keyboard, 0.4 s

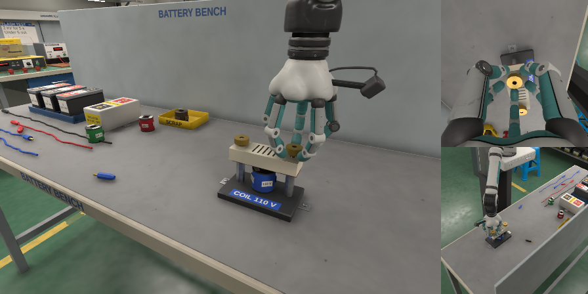R 131 188 401, -1 100 0, -100 -1 8, 41, tips 0 -28 147, 27 -9 147, 17 23 146, -17 23 146, -27 -8 146. Base. Camera 1128, 0 42 91, 100 1 0

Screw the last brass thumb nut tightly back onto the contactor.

> e4 x16 thumb 0 8 0 index -8 3 0 middle -4 -5 0 ring 4 -6 0 little 6 2 0
